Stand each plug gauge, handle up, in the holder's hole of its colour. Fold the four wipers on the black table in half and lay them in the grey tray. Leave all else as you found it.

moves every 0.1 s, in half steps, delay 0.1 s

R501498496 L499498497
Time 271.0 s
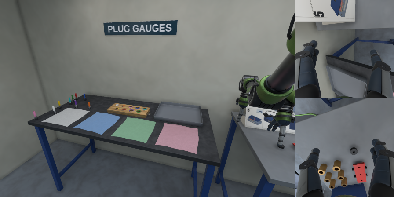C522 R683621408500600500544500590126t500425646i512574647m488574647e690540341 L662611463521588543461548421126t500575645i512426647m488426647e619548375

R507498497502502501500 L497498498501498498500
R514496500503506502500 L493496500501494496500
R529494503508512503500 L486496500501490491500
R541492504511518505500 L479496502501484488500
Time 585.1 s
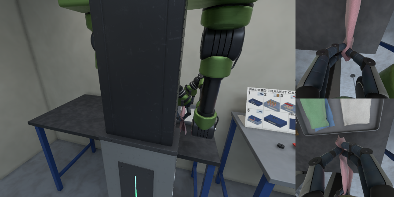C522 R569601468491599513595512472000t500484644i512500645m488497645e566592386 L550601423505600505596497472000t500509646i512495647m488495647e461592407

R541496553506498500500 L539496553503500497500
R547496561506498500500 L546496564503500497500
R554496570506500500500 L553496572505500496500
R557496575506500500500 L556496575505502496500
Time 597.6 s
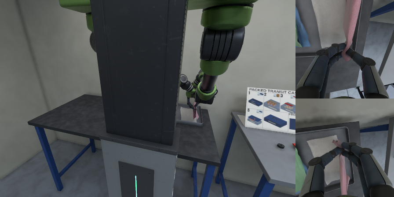C522 R611611528527595514592478467000t500484644i512500645m488497645e583569433 L588611484524597510593480469000t500509646i512495647m488495647e492581433

R516516489 L499522498
R505518494 L496524499
R492518500 L492524500
R476512505 L486516502501500498500
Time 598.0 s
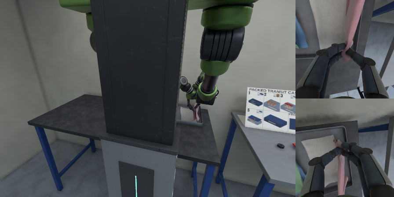C522 R614614526527595514592478467000t500484644i512500645m488497645e584569432 L589615484524597509593480469000t500509646i512495647m488495647e491581432

R467506510 L480510504
R464502511 L478506504
R464500513 L478504504
R464502511 L478504504
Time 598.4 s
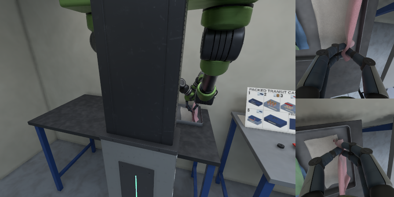C522 R609616528528595514592478467000t500484644i512500645m488497645e582569432 L586618485525596510593479469000t500509646i512495647m488495647e489583431

R462504511 L478506504
R462506511 L478508504501500502500
R462506511 L478508504
R464506511 L478508504501500502500
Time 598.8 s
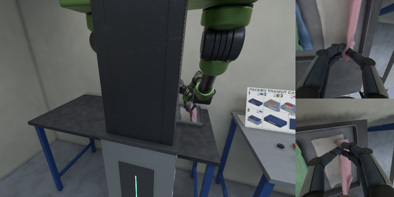C522 R603617530528595514592478467000t500484644i512500645m488497645e579569433 L583619486525596510593480469000t500509646i512495647m488495647e487584431

R465508508 L478508504501500502500
R465510508501500502500 L478510504
R465514508501498504500 L478512502501500502500
R467514508502498506500 L478514502501500504500
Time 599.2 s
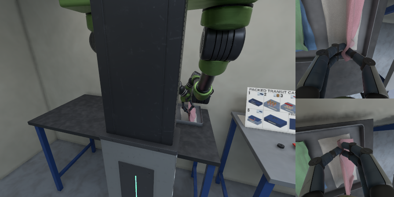C522 R597619532527595514592478467000t500484644i512500645m488497645e577569434 L579621487523597510593481469000t500509646i512495647m488495647e485584431

R467516508 L480514504
R469516507502500506500 L480514504501498504500
R469518507502498506500 L480514504501498504500
R471518507504498507500 L482516503502498506500
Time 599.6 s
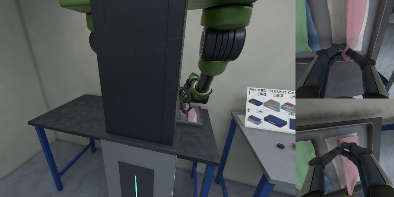C522 R591622534524596515593481468000t500484644i512500645m488497645e575569435 L576624488522597511594483469000t500509646i512495647m488495647e483585430

R471520507504498507500 L482518503
R473522506502498508500 L482520503502500506500
R473522506502498508500 L482520503502500506500
R473522506503498510500 L484520503502500506500
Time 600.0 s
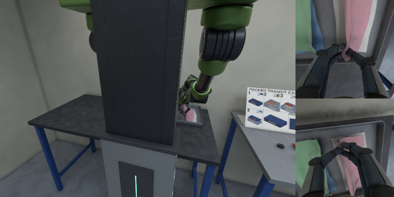C522 R586626536520596517594486469000t500484644i512500645m488497645e574569435 L573627489518598512594486470000t500509646i512495647m488495647e482586429

R474522504503498510500 L484522503502498506500
R478524502503498512500 L486522502502498506500
R482524501503498512500 L487522500502498506500
R484522503505498511500 L489520499502500506500
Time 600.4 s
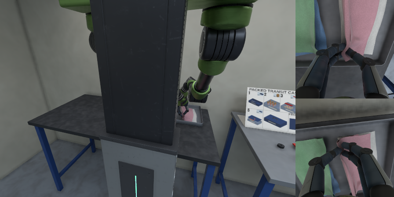C522 R581631537514597518595492470000t500484644i512500645m488497645e574568436 L570631490515598513595490470000t500509646i512495647m488495647e481586429

R486520502505498509500 L490518501504500505500
R488516501502498508500 L492516500504500505500
R488512501502498508500 L492514500
R490508501 L494510500501498504500
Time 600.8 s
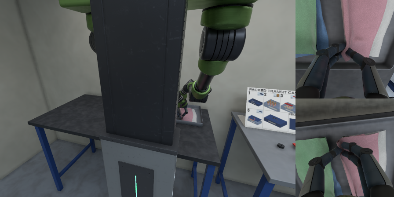C522 R579635537508598521596499471000t500484644i512500645m488497645e574568436 L568635490511598514595493470000t500509646i512495647m488495647e481586429

R494506500501498504500
R496502499 L498502499
R498500499
hold
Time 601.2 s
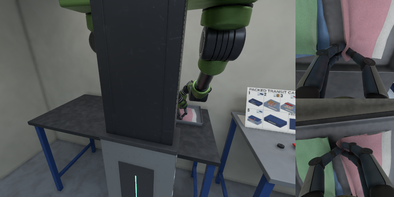C522 R578636538505598521596501472000t500484644i512500645m488497645e574567437 L567637490509598515596495471000t500509646i512495647m488495647e481586429

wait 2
R497498497501500502500t500501500i500501500m500500499 L498498499t500493497i500506498m500505498
R497498497501500504500t500498501i500509502m500509501 Lt500501498i500497499m500497499
R496498499502500506500t500495501i500517502m500518501 L494498500t500510499i500488499m500487499
R496498499502500506500t500494502i500519502m500522502 L492498500t500513499i500484499m500484499
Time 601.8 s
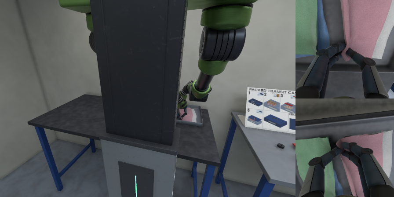C522 R577636538504598522596503472000t500484644i512502645m488499645e575567437 L567637490509598515596495471000t500509646i512495647m488495647e481586429

R494498500502498506500t500495501m500517501 L490498501t500512500m500486500
R494498500502498506500 L492498500
R492498500502498506500 L492498500
R491498498502498506500 L490498501
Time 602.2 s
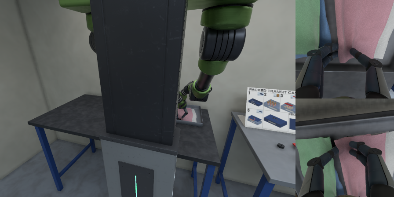C522 R576636538500597523596507473025t500478645i512520647m488520647e575566438 L566637491509598515596495471025t500522645i512480646m488479646e480586428

R491498498504498505500 L490500501
R491498498504500505500 L488500501
R490498501501500504500 L486498502
R486496502 L482496503
